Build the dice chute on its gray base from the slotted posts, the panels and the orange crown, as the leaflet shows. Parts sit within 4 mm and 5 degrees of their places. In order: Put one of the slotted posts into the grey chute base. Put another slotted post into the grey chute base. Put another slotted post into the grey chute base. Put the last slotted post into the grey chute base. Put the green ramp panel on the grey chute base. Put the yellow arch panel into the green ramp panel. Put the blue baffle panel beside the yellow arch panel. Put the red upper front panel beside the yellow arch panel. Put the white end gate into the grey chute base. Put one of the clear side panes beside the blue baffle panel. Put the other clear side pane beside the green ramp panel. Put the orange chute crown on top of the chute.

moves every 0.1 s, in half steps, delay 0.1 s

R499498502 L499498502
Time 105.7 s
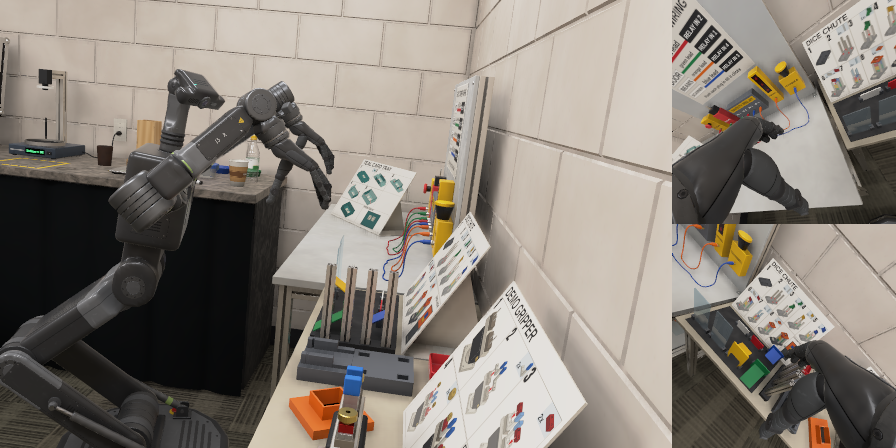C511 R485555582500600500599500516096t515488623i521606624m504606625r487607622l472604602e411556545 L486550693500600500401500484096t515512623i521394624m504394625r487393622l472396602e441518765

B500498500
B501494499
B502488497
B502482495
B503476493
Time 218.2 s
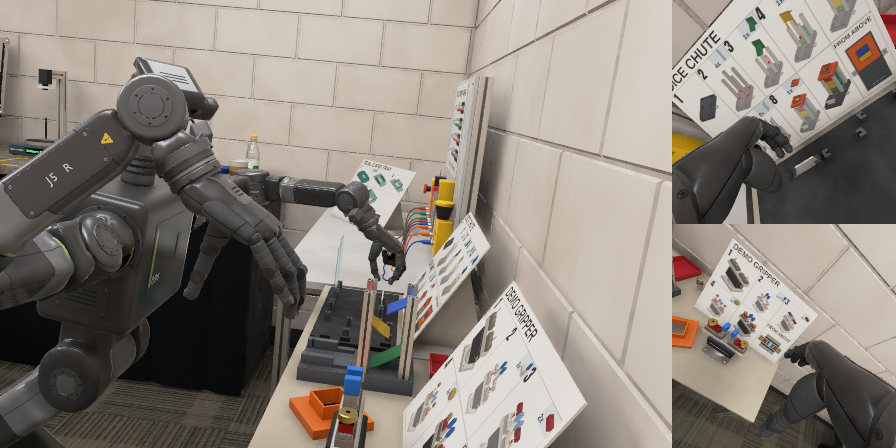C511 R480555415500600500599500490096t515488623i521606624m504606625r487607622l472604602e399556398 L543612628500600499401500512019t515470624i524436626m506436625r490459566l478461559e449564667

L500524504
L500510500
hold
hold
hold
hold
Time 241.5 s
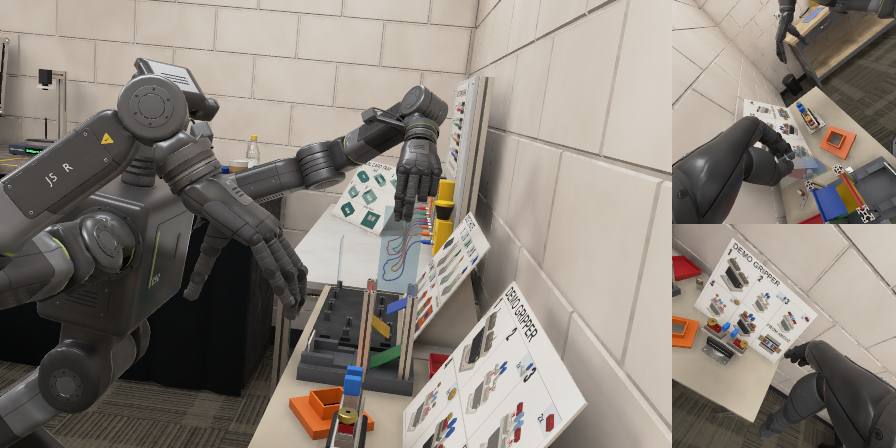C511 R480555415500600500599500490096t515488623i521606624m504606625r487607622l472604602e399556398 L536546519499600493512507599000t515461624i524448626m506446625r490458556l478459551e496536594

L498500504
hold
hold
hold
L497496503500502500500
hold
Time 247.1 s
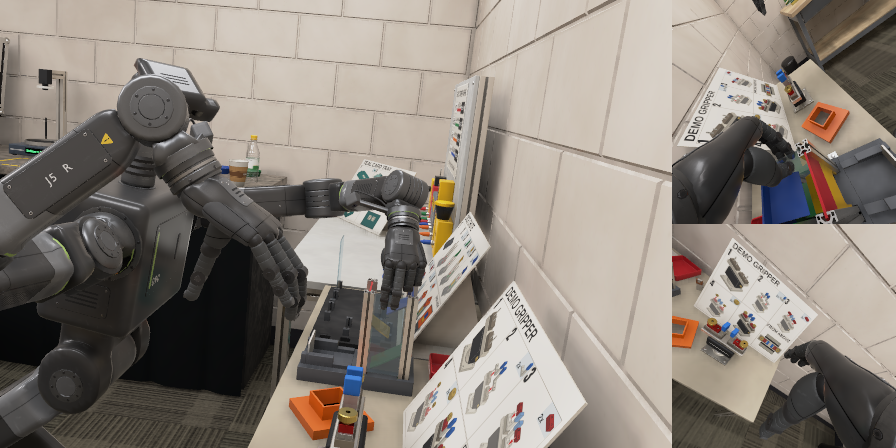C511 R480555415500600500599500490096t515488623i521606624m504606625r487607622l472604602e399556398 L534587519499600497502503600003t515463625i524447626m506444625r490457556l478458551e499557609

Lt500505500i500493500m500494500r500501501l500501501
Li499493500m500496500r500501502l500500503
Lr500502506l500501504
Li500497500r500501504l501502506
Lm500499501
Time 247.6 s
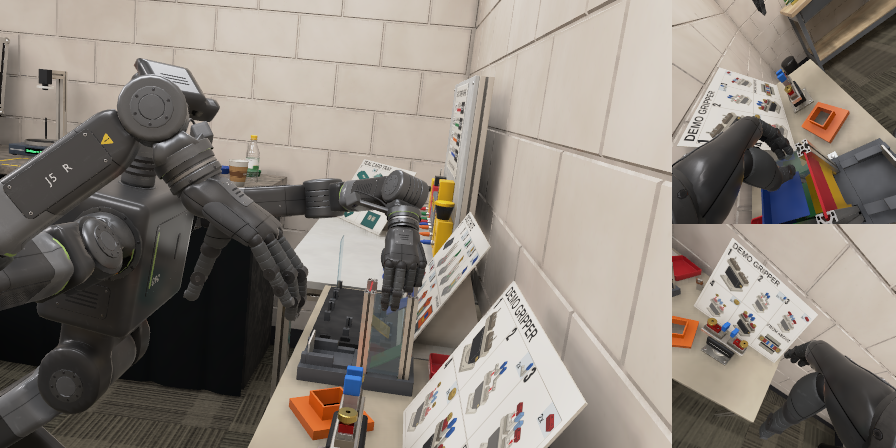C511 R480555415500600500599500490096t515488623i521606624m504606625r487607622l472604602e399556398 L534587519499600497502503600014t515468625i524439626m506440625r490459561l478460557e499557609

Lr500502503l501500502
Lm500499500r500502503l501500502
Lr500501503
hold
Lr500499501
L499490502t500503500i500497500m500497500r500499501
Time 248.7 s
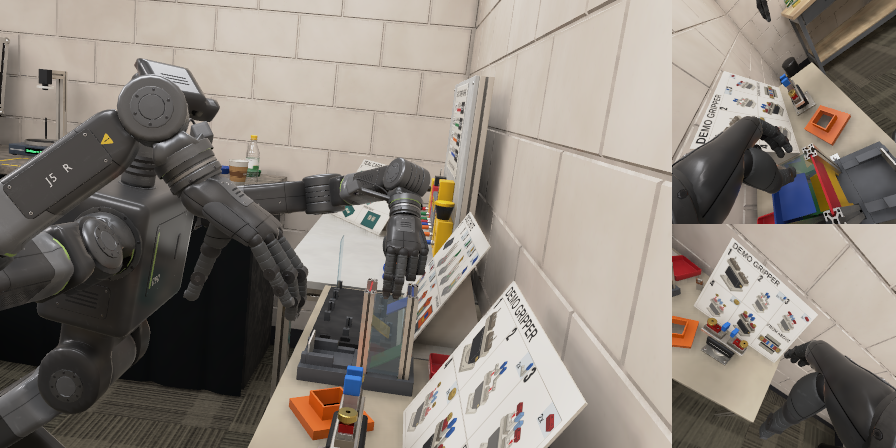C511 R480555415500600500599500490096t515488623i521606624m504606625r487607622l472604602e399556398 L534578520499600497501503600020t515471625i524436626m506436625r490460566l479461559e498553609

L487484569500480500500e476488568
L484494596500472500500e465494594
L481498612502466501500e453498606
L481502618502464501500e444500607
L481498618502464501500
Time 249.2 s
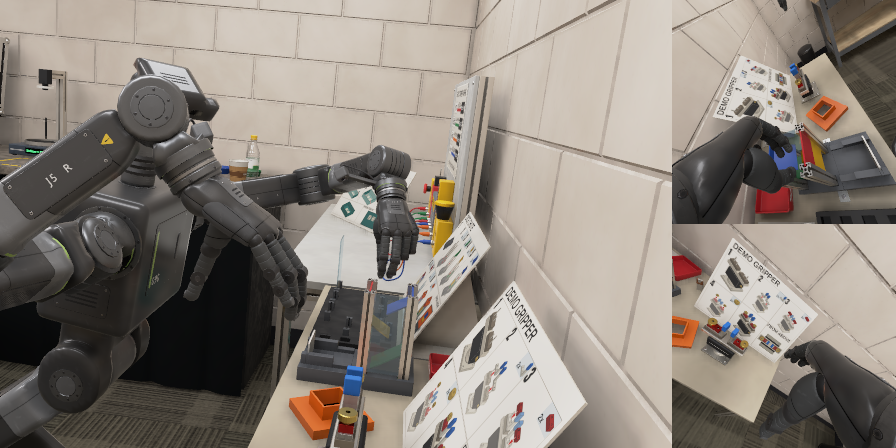C511 R480555415500600500599500490096t515488623i521606624m504606625r487607622l472604602e399556398 L531577545500600497474503597020t515471625i524436626m506435625r490460566l479461559e489552631

L479500617502464501500
L479500617501464503500
L481500618499462502500
L481500618500464500500e422508573
L482500616502464501500e418508567
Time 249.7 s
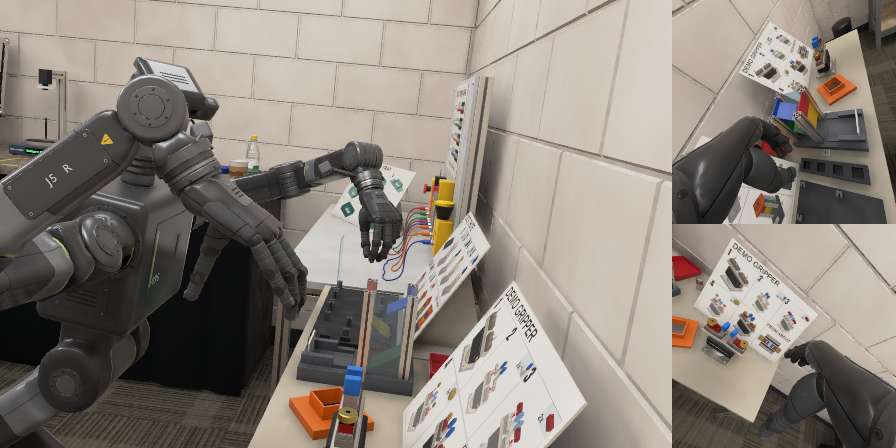C511 R480555415500600500599500490096t515488623i521606624m504606625r487607622l472604602e399556398 L527577571500600497448502585020t515471625i524436626m506435625r490460566l479461559e472554653

L482500616502464501500e420510559
L482500616502464501500
L482500616502464501500
L482498616502464501500
L481500618501464503500
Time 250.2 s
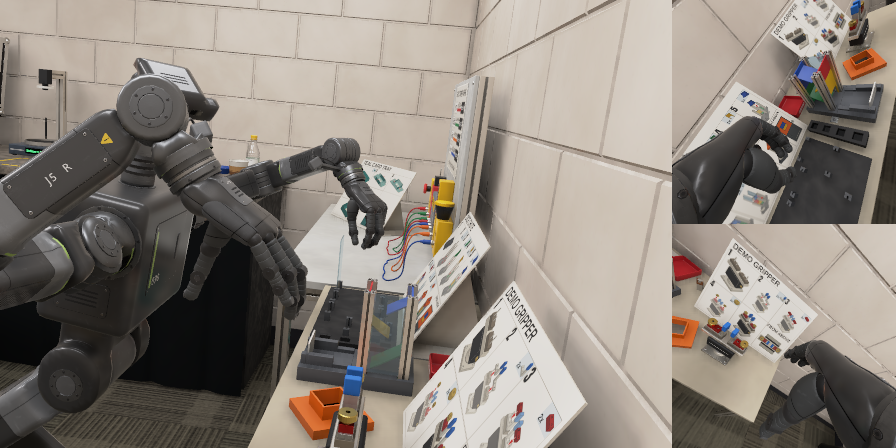C511 R480555415500600500599500490096t515488623i521606624m504606625r487607622l472604602e399556398 L522578603500600498422501563020t515471625i524436626m506435625r490460566l479461559e451558665

L480502616502464501500
L482502615502464501500
L482500615502464501500
L483500617501464503500
L482500615502464501500
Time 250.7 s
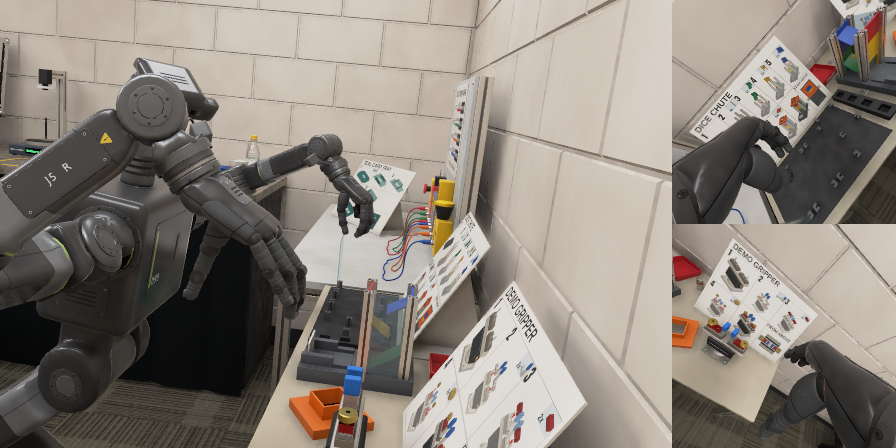C511 R480555415500600500599500490096t515488623i521606624m504606625r487607622l472604602e399556398 L518578628500600499408501539020t515471625i524436626m506435625r490460566l479461559e434564671

L484502611502466501500
L484500606502466501500
L487508588502472501500
L491520566502480501500
L496530540502488501500
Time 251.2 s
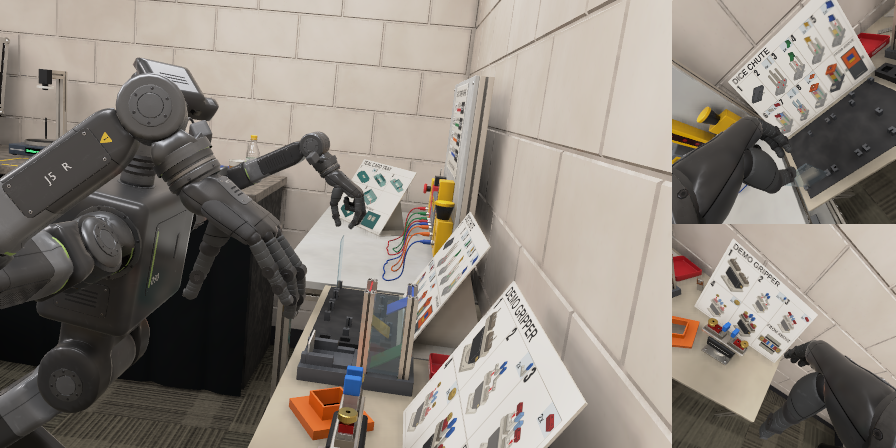C511 R480555415500600500599500490096t515488623i521606624m504606625r487607622l472604602e399556398 L514580652500600499401500515020t515471625i524436626m506435625r490460566l479461559e424566672

L498528519
L500520504
hold
L501502498
L501500498
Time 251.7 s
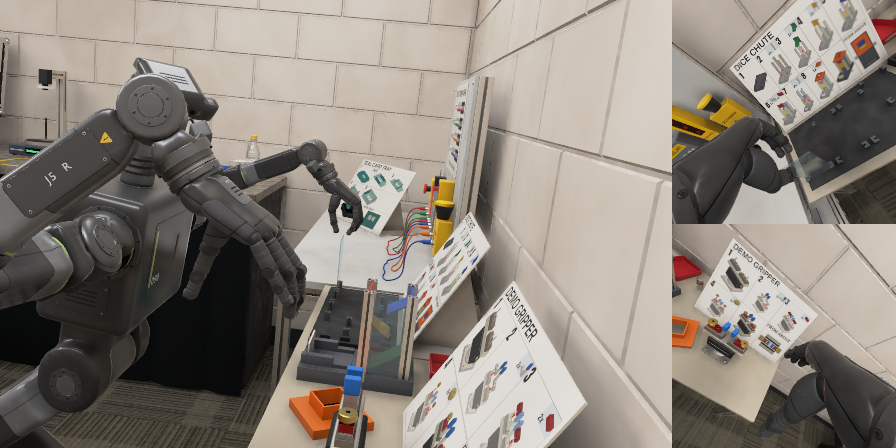C511 R480555415500600500599500490096t515488623i521606624m504606625r487607622l472604602e399556398 L514584654500600500401500513020t515471625i524436626m506435625r490460566l479461559e421567672

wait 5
L503500497
hold
L503500497
hold
hold
hold
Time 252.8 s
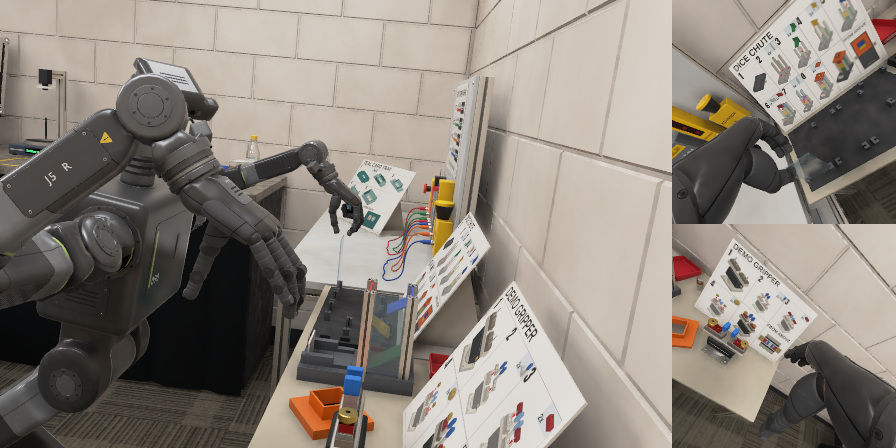C511 R480555415500600500599500490096t515488623i521606624m504606625r487607622l472604602e399556398 L515584654500600500401500513020t515471625i524436626m506435625r490460566l479461559e421567672

L504506502500498500500
L507516503t500496500i500503500m500502500e501506503
L507530503t501496499i500502500m500501500e495508502
L504536502t501492498i499504499m500503499r500500498l500500499e488508501
L500532500t500499500i500501500m500501500r500499500l500501500e487504501
L500524500t500497500i500502500m500501500e491504500
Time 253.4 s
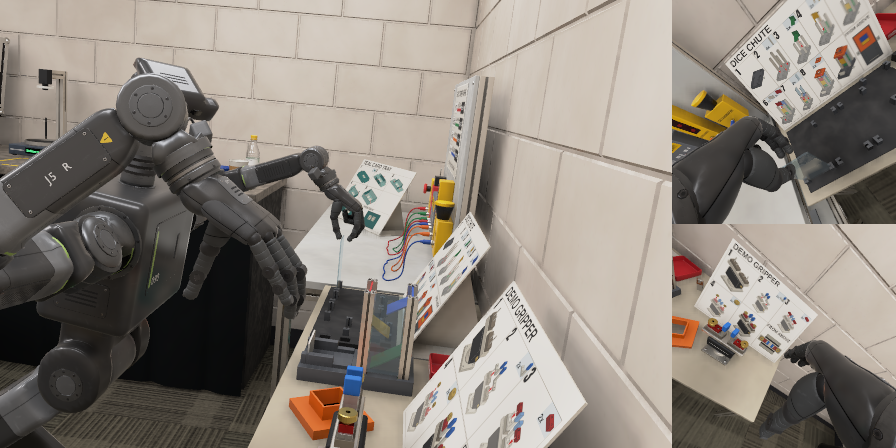C511 R480555415500600500599500490096t515488623i521606624m504606625r487607622l472604602e399556398 L515590654499600500401500512012t515465623i523439625m506438625r490460565l479461559e420568672

Lt500495498i500503499m500502499r500499498l500500498
Lt500501500i500501500m500499500r500500501l500500501
Lm500501501r500501501
Lt500501502i500503501m500503501
Li500505500
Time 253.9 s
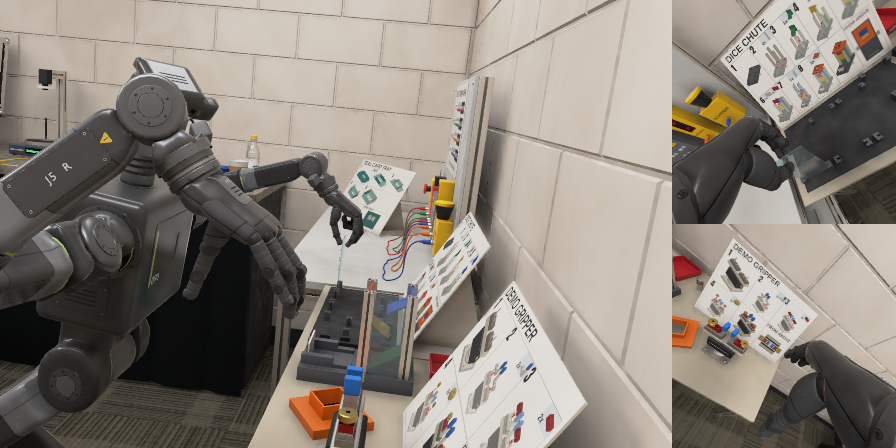C511 R480555415500600500599500490096t515488623i521606624m504606625r487607622l472604602e399556398 L515593654500600500401500512011t515465624i524440625m506438625r490460566l478461560e419568672

Lt500496500i500506500m500505500
Lt500495500i500506500m500505500
Lt500495500i500505500m500505500
Lt500501500i500502500m500505500
Lt500497499i499503499m500501500l501500499
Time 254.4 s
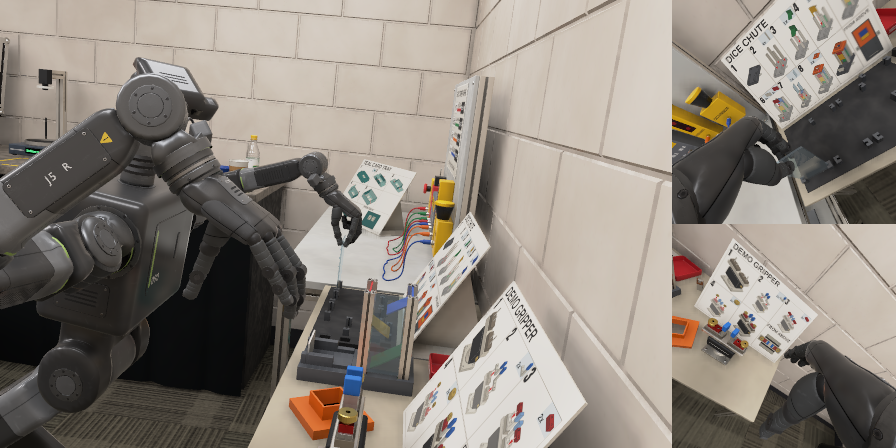C511 R480555415500600500599500490096t515488623i521606624m504606625r487607622l472604602e399556398 L515592654500600500401500512001t515462625i524447626m506446626r490460566l478461560e419568672

Lt501492497i499505498m500502498r500500498l501499498
Lt501486495i498506497m499502497r500500497l501500497
Lm499503497r500500497l501500497
Li498507498r500500497l501500497
Lm500504498r500500497
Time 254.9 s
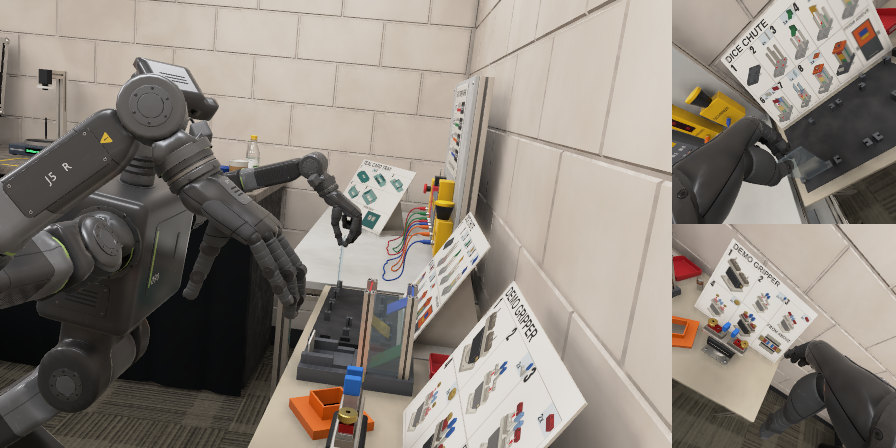C511 R480555415500600500599500490096t515488623i521606624m504606625r487607622l472604602e399556398 L515593654500600500401500512000t515460624i524447626m506446624r490460563l479461556e419568672

Li498508497r500500497l500500498
Lm500504499r500500497l500500498
L500500500
L500498500r500499497l500499498
L501484498
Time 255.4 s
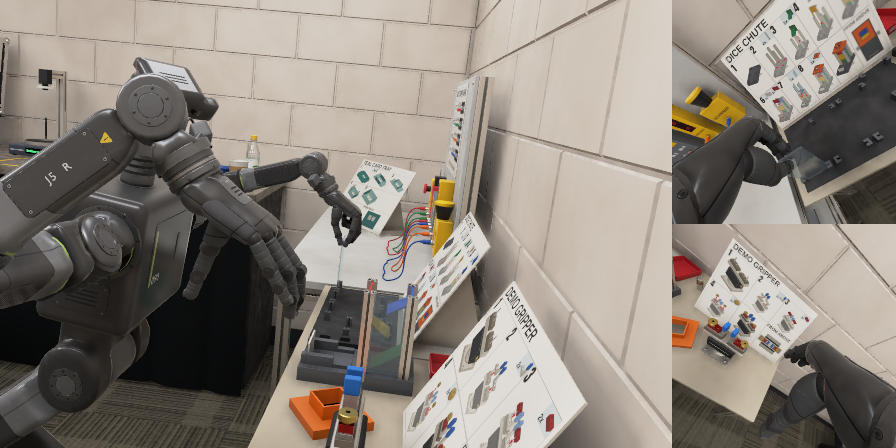C511 R480555415500600500599500490096t515488623i521606624m504606625r487607622l472604602e399556398 L515593654500600500401500512000t515460624i523447626m506446625r491460558l479460553e419568672

L501468498
L504452491500504500500r499499499l500499499
L505444478500508500500
L511444450500520500500
L516454424500530500500r500499499l500499499
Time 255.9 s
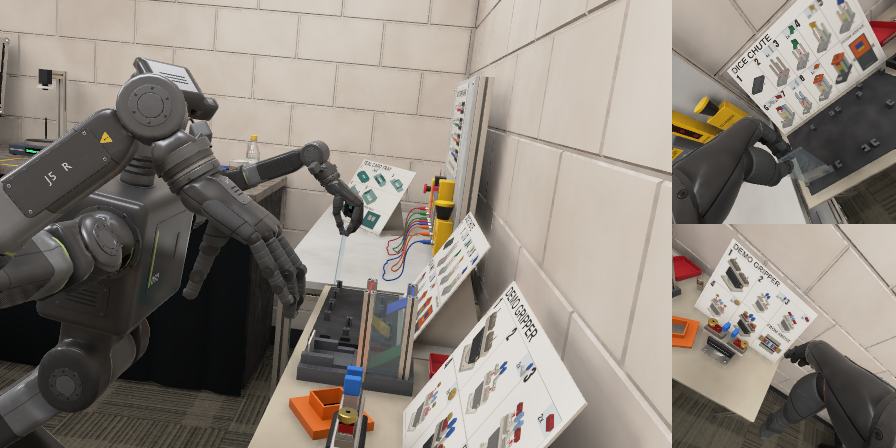C511 R480555416500600500599500490096t515488623i521606624m504606625r487607622l472604602e399556398 L516582650500600500402500517000t515460624i523448626m506446625r490459557l478459552e425567672

L521458402500538500500
L523458392500542500500
L522458390498542499500
L522456390498542499500
L522456391498542499500e577468475
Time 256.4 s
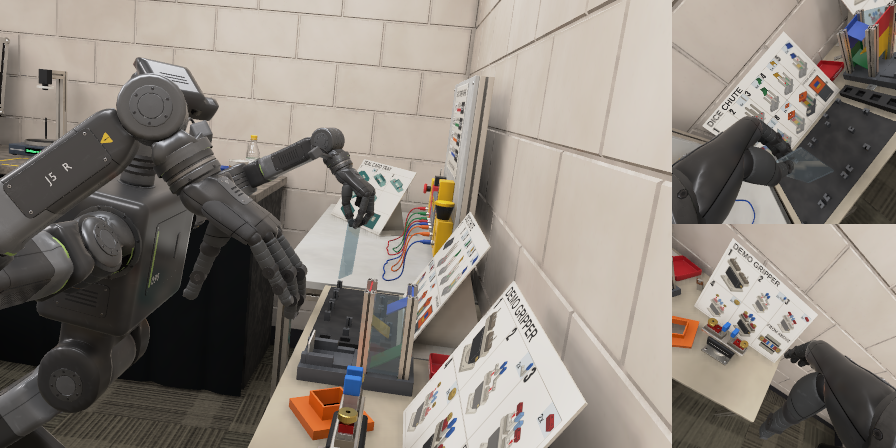C511 R480555415500600500599500490096t515488623i521606624m504606625r487607622l472604602e399556398 L522571622500600500415501553000t515460624i523448626m506446625r490458556l478458551e441561669

L523456392498544499500e577462468
L524456390498544499500e577460464
L522458390498544499500
L522456390498542499500
L522456391498542499500
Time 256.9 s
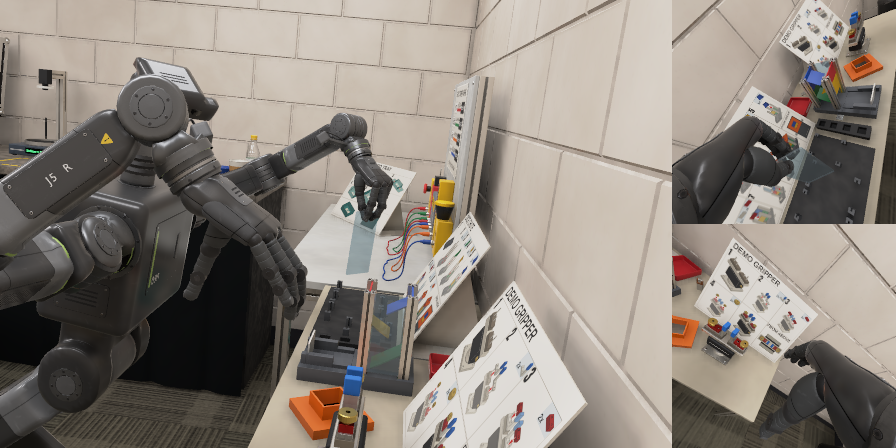C511 R480555415500600500599500490096t515488623i521606624m504606625r487607622l472604602e399556398 L527561598500600499437501578000t515460624i523448626m506446625r490458556l478458551e461552660

L522456391498542499500
L522458391498542499500
L522456391498544499500e576462417
L522456391498544499500e571458409
L522454391498542499500
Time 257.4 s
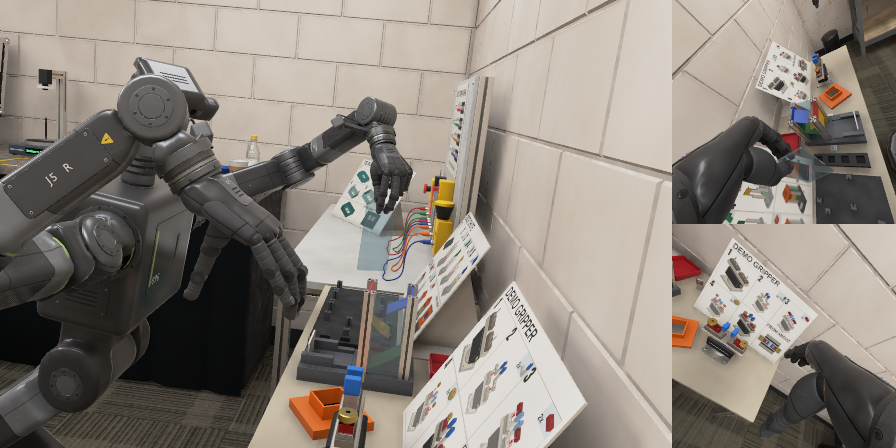C511 R480555415500600500599500490096t515488623i521606624m504606625r487607622l472604602e399556398 L532551570500600498470502595000t515460624i523448626m506446625r490458556l478458551e480543641

L522458391498542499500
L521458393498542499500
L518460399499540497500
L516468415499534497500
L511482435499526497500
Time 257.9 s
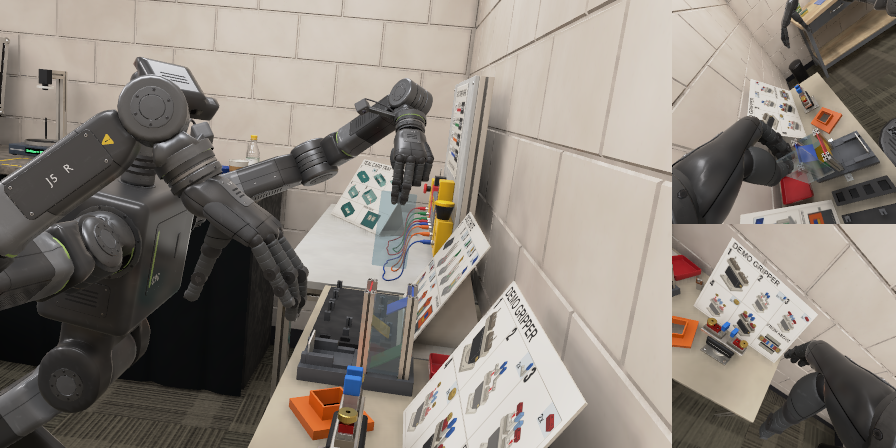C511 R481555415500600500599500490096t515488623i521606624m504606625r487607622l472604602e399556398 L537542544499600497503503600000t515460624i523448626m506446625r490458556l478458551e493536612

L506504461498516499500
L501522483498508499500e508506486
L500526496500504500500e504510502
L499516502e500504504
L499506502
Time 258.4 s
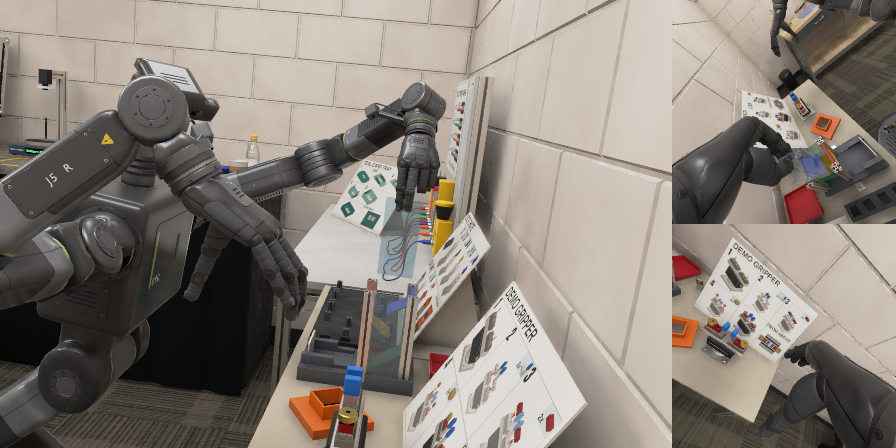C511 R480555415500600500599500490096t515488623i521606624m504606625r487607622l472604602e399556398 L539545539499600497512503599000t515460624i523448626m506446625r490458556l478458551e494536606

L497504501
hold
hold
L498498504
hold
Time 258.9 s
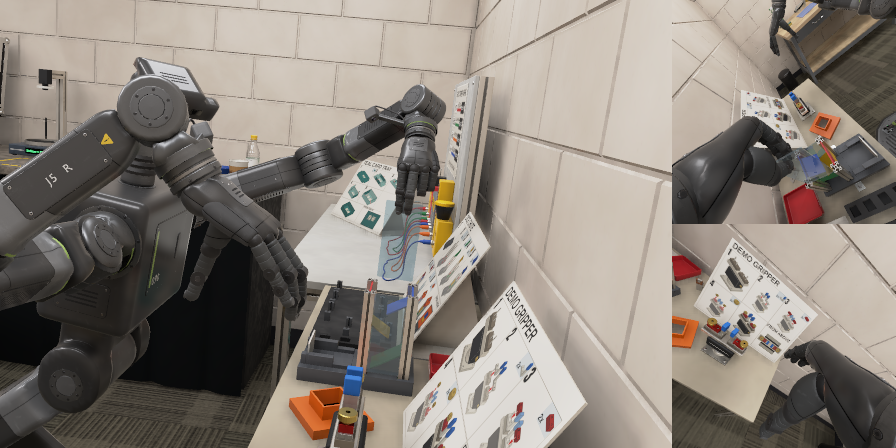C511 R480555415500600500599500490096t515488623i521606624m504606625r487607622l472604602e399556398 L538546539499600497512503599000t515460624i523448626m506446625r490458556l478458551e494537607

hold
hold
hold
L496498505
hold
L496498505
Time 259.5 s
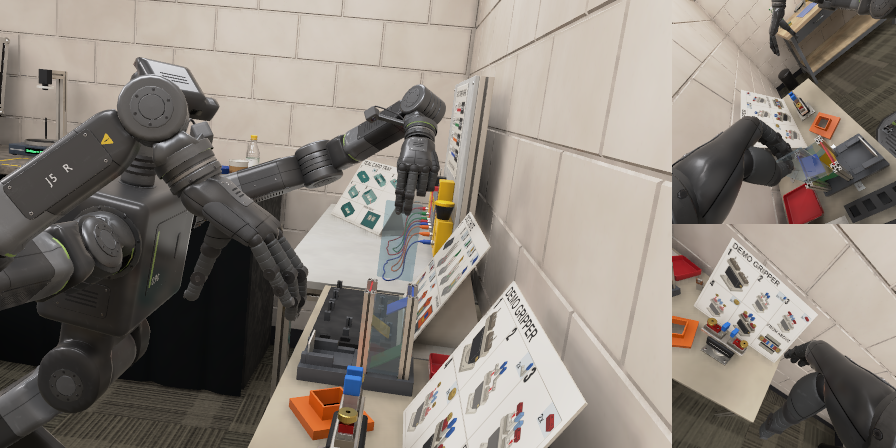C511 R480555415500600500599500490096t515488623i521606624m504606625r487607622l472604602e399556398 L538546539499600497512503599000t515460624i523448626m506446625r490458556l478458551e494537607

hold
hold
L496498505496496498500
L494498504494492499500
L493498506492488499500
L493498506494490499500
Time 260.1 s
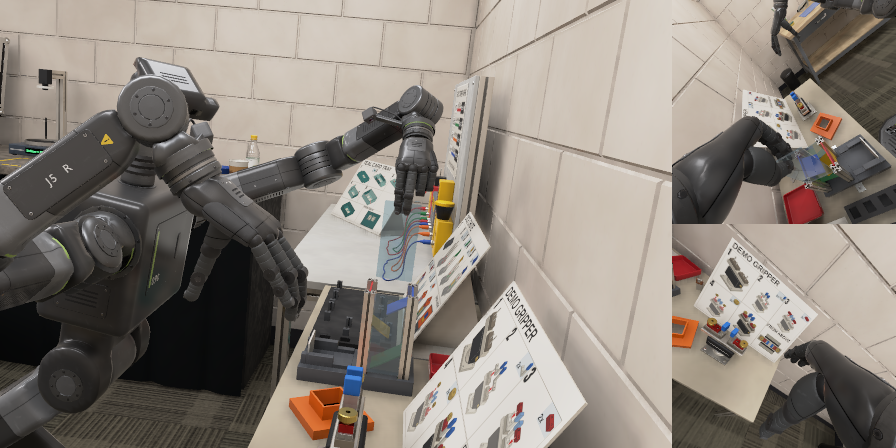C511 R480555415500600500599500490096t515488623i521606624m504606625r487607622l472604602e399556398 L538546539500600494508506599000t515460624i523448626m506446625r490458556l478458551e494538611

L496500505496494500500
hold
L499500502
Li499507498m500505498r500499499
hold
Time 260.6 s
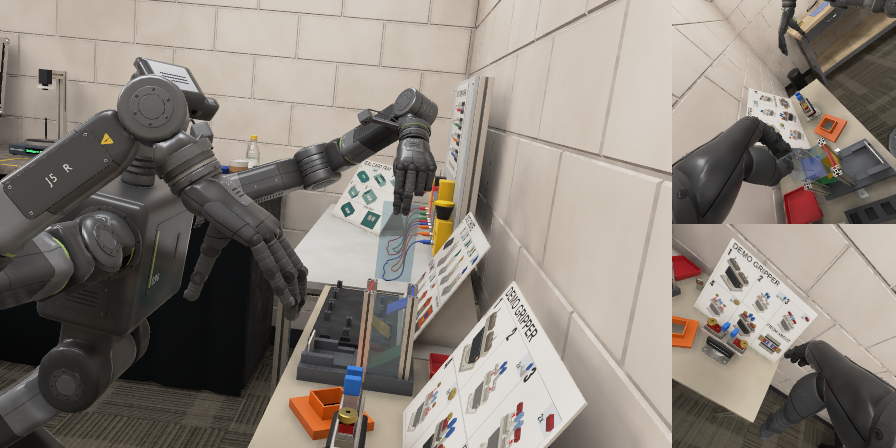C511 R480555415500600500599500490096t515488623i521606624m504606625r487607622l472604602e399556398 L537547539500600492505508600000t515460624i524448626m506446625r490458556l478458551e494539613

hold
hold
hold
L499500502498498499500
hold
